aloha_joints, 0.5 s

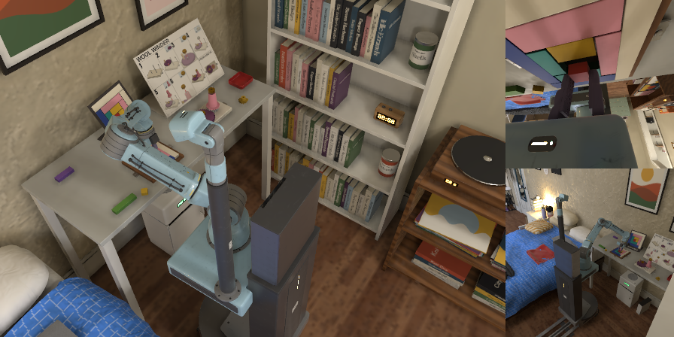R joints -20 60 -62 95 19 88 103, 528 -149 47, -30 3 -95, -7 -100 0, 24. Torso joints 513. Base. Camera -537 758 1393, 37 -57 -73, -84 -54 -1
[-0.341, 1.053, -1.079, 1.664, 0.324, 1.529, 1.803, 0.33, 0.513, 0.000, 0.000, 0.000]

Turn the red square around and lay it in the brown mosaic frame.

[-0.337, 1.084, -1.064, 1.668, 0.364, 1.496, 1.803, 0.00, 0.513, 0.000, 0.000, 0.000]
